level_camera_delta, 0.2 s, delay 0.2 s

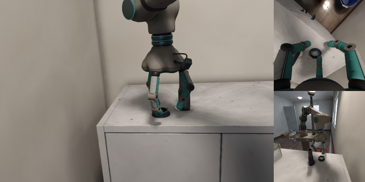R 65 266 694, 0 100 0, -100 0 0, 66, tips 0 -43 179, 37 21 179, -37 21 179. Camera 1220, -2 30 95, 100 7 0

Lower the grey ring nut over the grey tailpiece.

R497502521500526500501t500500500i500500501m500500500
